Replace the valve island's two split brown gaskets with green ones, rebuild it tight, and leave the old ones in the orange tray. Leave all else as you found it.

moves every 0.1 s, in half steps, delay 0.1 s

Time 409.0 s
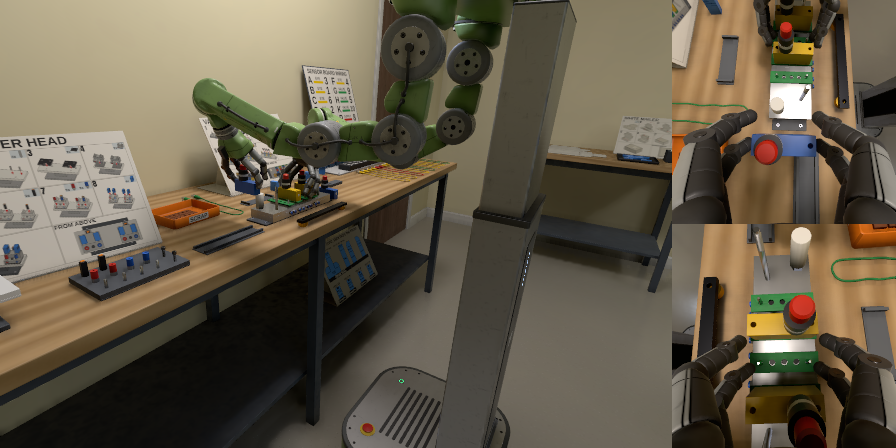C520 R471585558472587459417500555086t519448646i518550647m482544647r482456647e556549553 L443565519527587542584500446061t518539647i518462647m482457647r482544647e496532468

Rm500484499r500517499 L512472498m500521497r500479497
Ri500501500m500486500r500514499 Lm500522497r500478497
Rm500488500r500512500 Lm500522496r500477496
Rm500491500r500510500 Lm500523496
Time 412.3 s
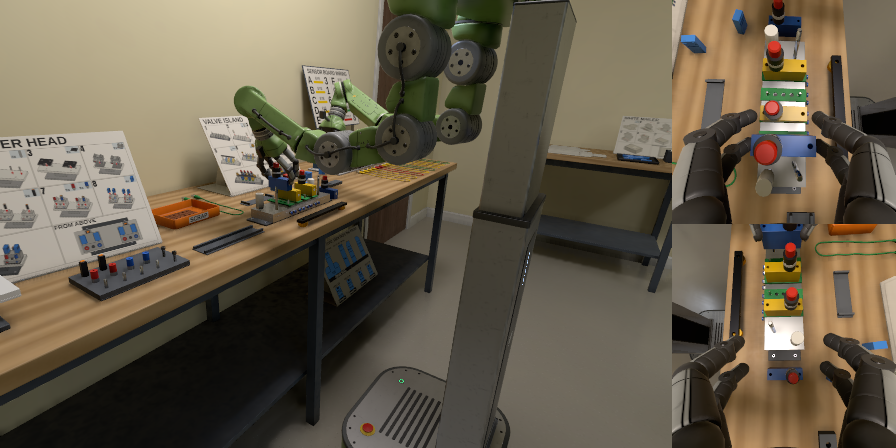C520 R492563592473586457416500554088t519449647i518552646m482552647r482449647e561534566 L462571544528586542584499446061t518539647i518462647m482457647r482543647e505539476

R513548516 L502520496
R506538502
R503522499
hold
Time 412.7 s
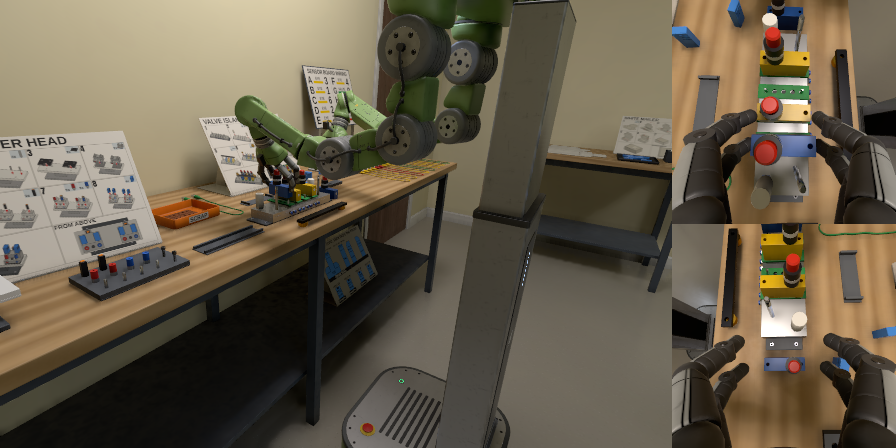C520 R494572595473586457415501553088t519449647i518552646m482552647r482449647e562538568 L462575544528586542584499446061t518539647i518462647m482457647r482543647e506542475

hold
hold
hold
R503516499 L502498501
R503534499 L504500502499500502500
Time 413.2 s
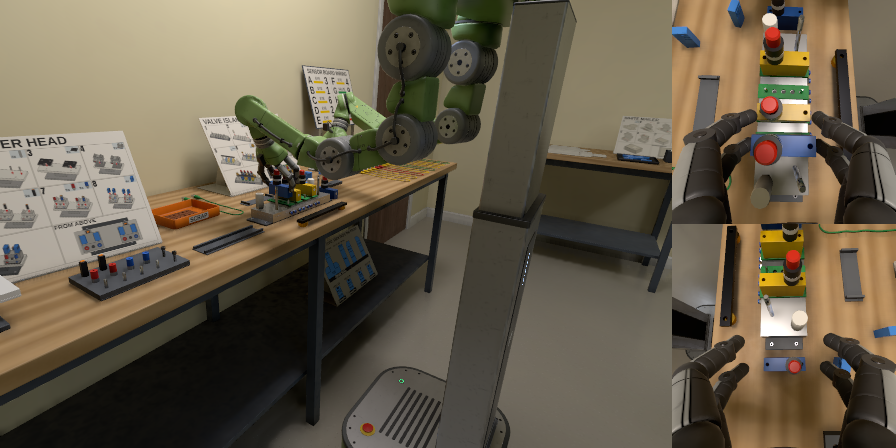C520 R494573595473586457416500554088t519449647i518552646m482552647r482449647e562539568 L462575544528586542584499446061t518539647i518462647m482457647r482543647e506542475

R503548497500502500500 L504504502
R503554497 L503506499
R503556497 L501508498
R503550499t500503500i500497500m500498500r500502500 L501508498
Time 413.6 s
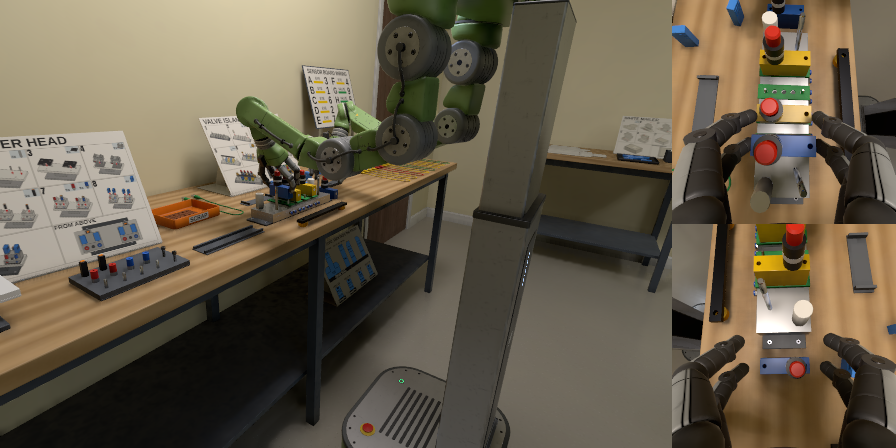C520 R495581595473587458416501554088t519448647i518552646m482552647r482448647e563545567 L463576545527587542584500446061t518539647i518462647m482457647r482543647e507542476

R503536499t500502500 L501508498
R501522498t500506500i500491500m500492500r500508500 L501506498
R501510498t500502500i500497500m500497500r500503500
Rt500502500i500495500m500496500r500505500
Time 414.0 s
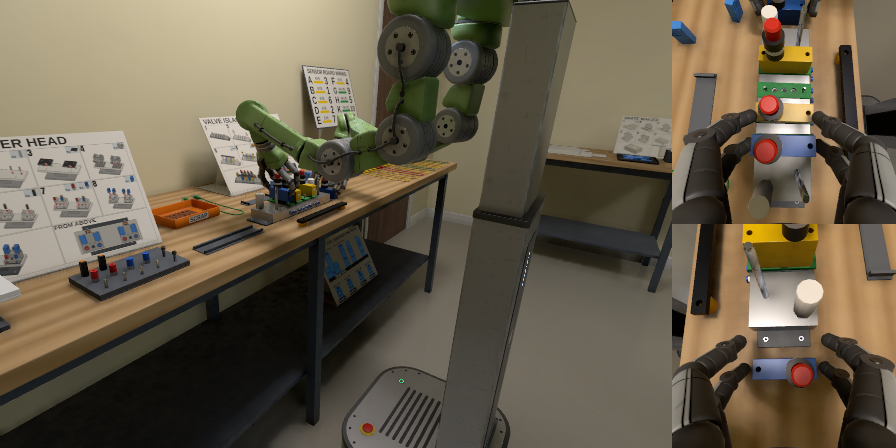C520 R495591595473587458416501554081t519452647i518548646m482549647r482451647e564548566 L462578545527587542584500446061t518539647i518462647m482457647r482543647e507543475

Rt500498500i500502500m500501500r500499500 L502498496
R503498497t499500500i500496500m500496500r500504500
Rt500505500i500490500m500490500r500510500
Rt500507500i500487499m500488499r500512499
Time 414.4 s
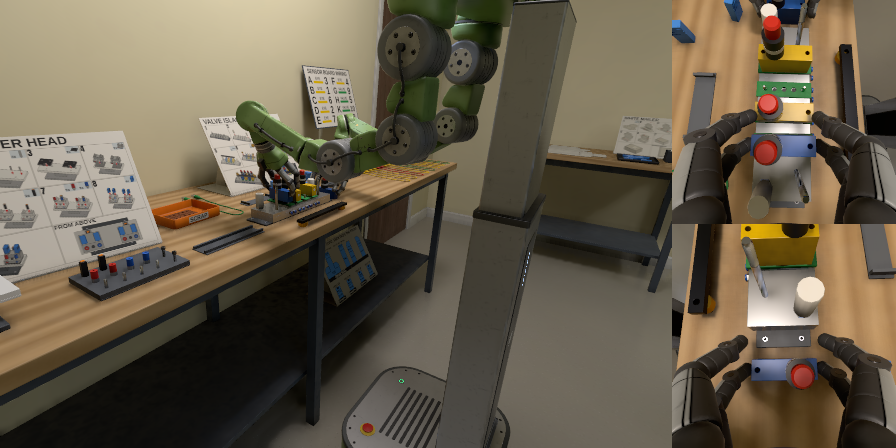C520 R495591595473587458416500554078t518452647i518546647m482546647r482454647e564549566 L462579545527587542584500446061t518539647i518462647m482457647r482543647e507543475

Rt500507500i500489499m500487499r500512499
hold
hold
Ri500499500
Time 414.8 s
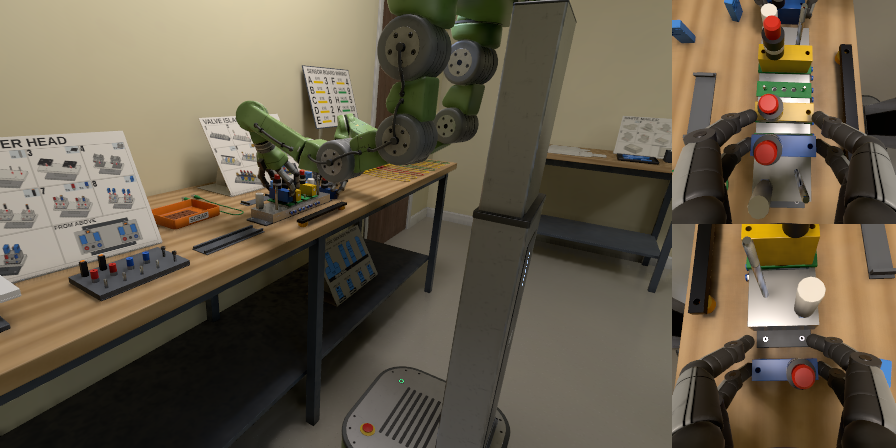C520 R495591595473587458416500554056t518460647i518532646m482544647r482457647e564549566 L462579545527587542584500446061t518539647i518462647m482457647r482543647e507543475

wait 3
R503490499 L501502498
R501478498 L501504498
R499462497 L503504499
R500446496 L503502499t500504500i500496500m500539490r500461490
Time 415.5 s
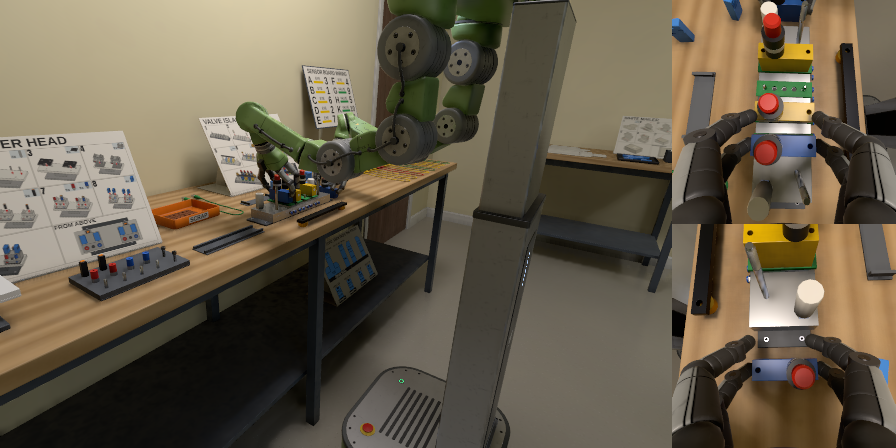C520 R495590595473586458416500554055t518461647i518531646m482544647r482457647e564548566 L462579545527587542584500446061t518539647i518462647m482457647r482543647e507543475

R498422490 Lt500510500i500490500m500534493r500466493
R496404488 L502498496t500513500i500487500m500529495r500471495
R495400487 Lm500528496r500473496
R494406489 Lm500526496r500474496
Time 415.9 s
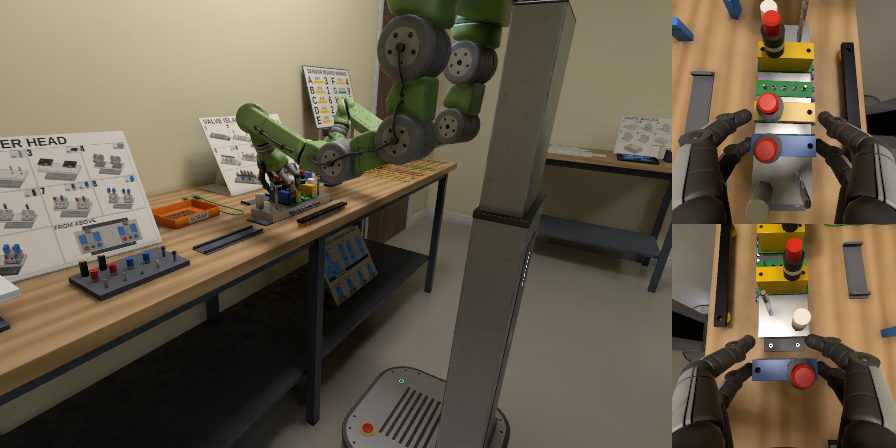C520 R494575594473587458416500554055t518461647i518531646m482544647r482457647e563542566 L462580545527587542584500446079t518548647i518453647m482457647r482543647e507544475

R498428490 Lm500524497r500476497
R500452494e498446499 Lm500523497r500477497e497500501
R502476496e500470500 Lm500521498r500479498e497502501
Lm500520498r500481498
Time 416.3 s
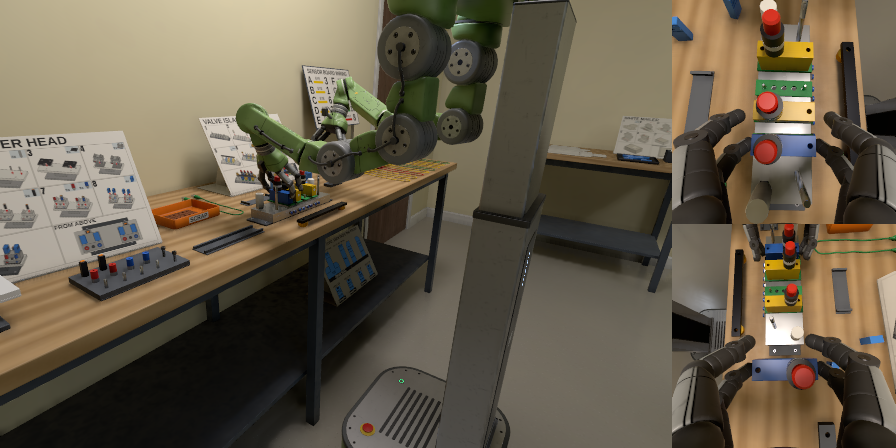C520 R493559592473587458416500554055t518461647i518531646m482544647r482457647e562529566 L462580545527587542584500446088t518552647i518449647m482457647r482543647e507544475

Lm500518499r500482499
Lm500516499r500484499
Lm500515499r500485499
Lm500513499r500487499
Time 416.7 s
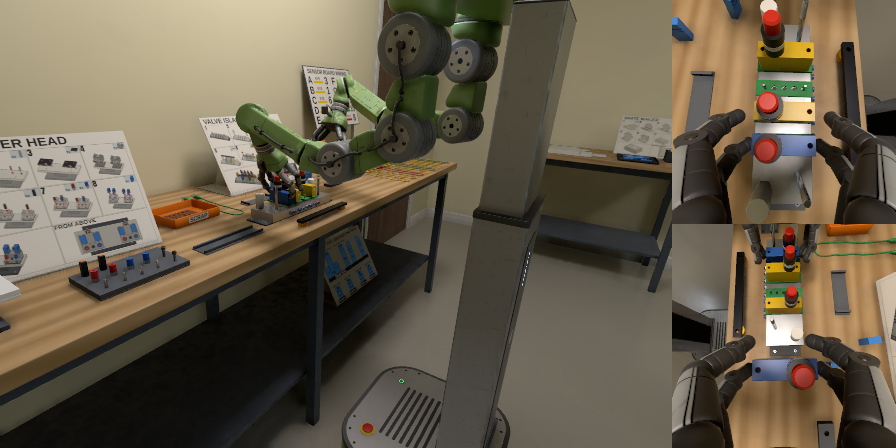C520 R493559592473587458416500554055t518461647i518531646m482544647r482457647e562528566 L462580545527587542584500446088t518552647i518449647m482457647r482544647e507544475

Lm500511499r500489499
Lm500510499r500490499
Lm500508499r500492500
Lm500507499r500493500
Lm500505500r500495500
Lm500504500r500496500
Lm500502500r500498500
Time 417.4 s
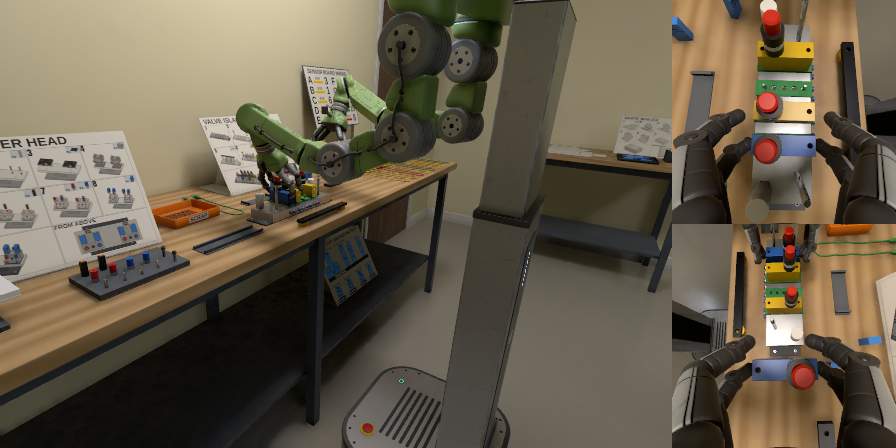C520 R493559592473587458416500554055t518461647i518531646m482544647r482457647e562528566 L462580545527587542584500446088t518552647i518449647m482456647r482544647e507544475

Lm500501500r500499500
Lm500500499r500501499
Lm500499499r500502499
Lm500498499r500503499
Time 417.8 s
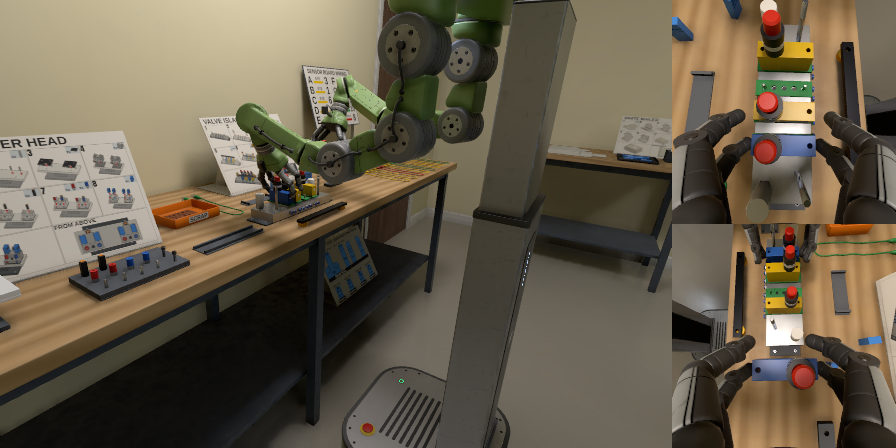C520 R493559592473587458416500554055t518461647i518531646m482544647r482457647e562528566 L462580545527587542584500446088t518552647i518449647m482455647r482545647e507544475

Lm500497500r500505500
Lm500495500r500505500
Lm500495500r500504500
L501496498
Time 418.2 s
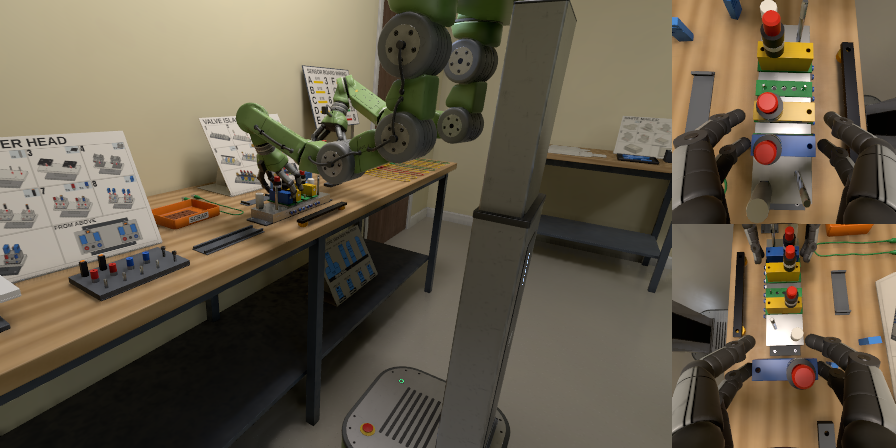C520 R493559592473587458416500554055t518461647i518531646m482544647r482457647e562528566 L462580545527587542584500446088t518552647i518449647m482452646r482550647e507544475

L501486498
L501476498t500493500i500504500m500506500r500494500
L503468499500502500500t500487500i500510500m500512500r500489500
L503466499499512502500t500488500i500512500m500513500r500488500
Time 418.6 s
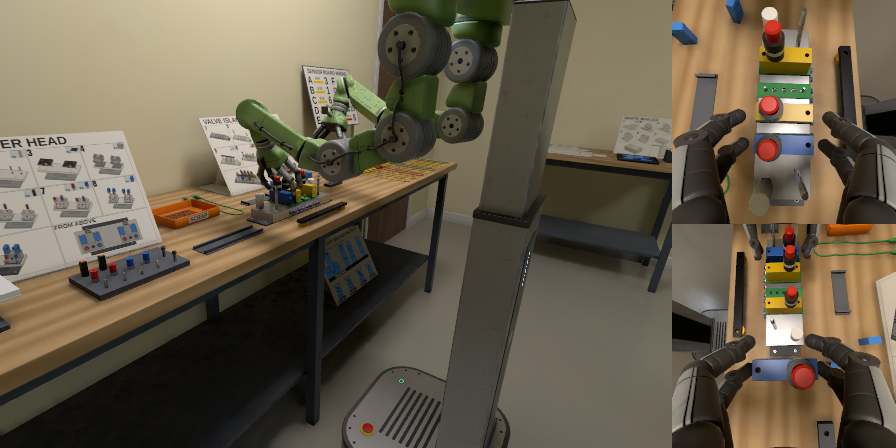C520 R493559592473587458416500554055t518461647i518531646m482544647r482457647e562528566 L462577545527587542584500446082t518548647i518451647m482452646r482548646e507543475

L500468500497528503500i500512500m500512500r500488500
R496496490 L499464502493550506500t500497500i500512500m500512500r500488500
R484492472 L499456502492572510500t500495500i500512500m500512500r500488500
R469488448 L501454498490584513500t500490500i500512500m500511500r500489500
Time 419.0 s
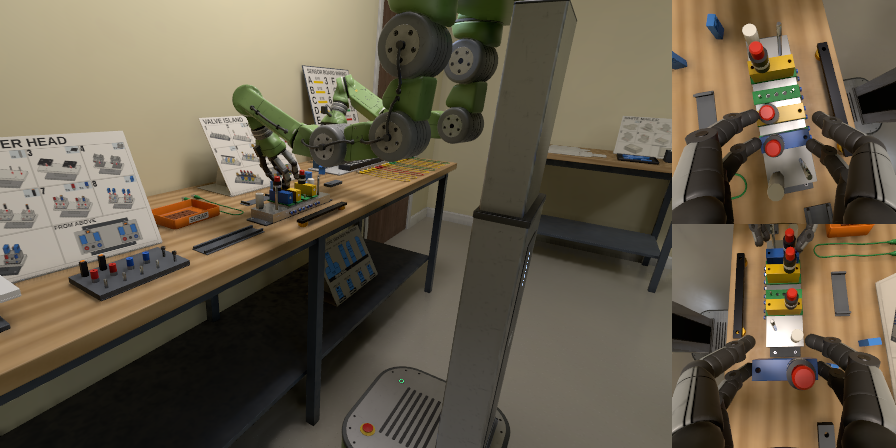C520 R492558591473587458416500554055t518461647i518531646m482544647r482457647e562528566 L462569545534589530566500425057t518538647i518466647m482467646r482533647e502535480

R454484423 L502462490491588516500t500488500i500505500m500505500r500495500
R444482405 L505478476494588519500t500494500i500505500m500504500r500496500
R440480399 L509494463498590525500t500497500i500501500m500501500r500499500e524456510
R446484406e477512486 L508506454501592529500t500496499i500508499m500507499r500493499e541498491
